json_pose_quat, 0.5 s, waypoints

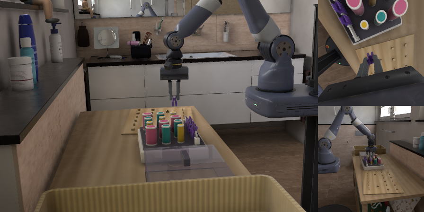R 495 39 935, 0 0 -100, 99 -10 0, 17. Base. Camera 703 1532 1256, -9 -97 -23, -99 10 -3
{"arm": {"position": [0.495, 0.039, 0.935], "rotation": [0.003, 0.743, 0.670, 0.000], "gripper": 0.017}, "base": [0.000, 0.000, 0.000]}

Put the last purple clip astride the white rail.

{"arm": {"position": [0.464, 0.129, 0.930], "rotation": [0.001, 0.709, 0.705, -0.001], "gripper": 0.012}}
